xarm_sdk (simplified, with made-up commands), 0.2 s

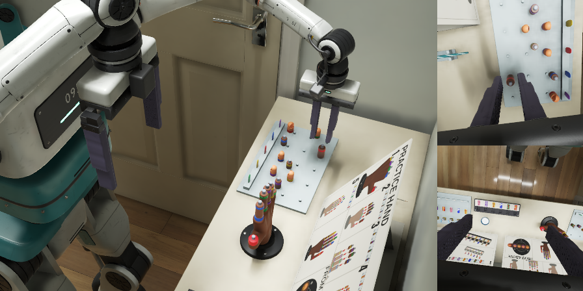R 360 -139 477, 0 0 -100, 0 100 0, 128. L 541 394 110, 0 -1 -100, -100 -2 0, 27. Base. Camera 729 -650 1094, -29 65 -70, 92 40 -1
right.set_servo_cartesian([359.6, -138.6, 477.3, 180.0, 0.1, -180.0])
right.set_gripper_position(850)
left.set_servo_cartesian([541.4, 394.4, 109.9, 179.8, -0.4, -89.1])
left.set_gripper_position(179)
base.move(0.0, 0.0, 0.0)

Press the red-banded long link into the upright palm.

right.set_servo_cartesian([359.9, -138.8, 476.9, 180.0, 0.0, -180.0])
left.set_servo_cartesian([544.1, 417.5, 82.9, 180.0, -0.1, -89.0])
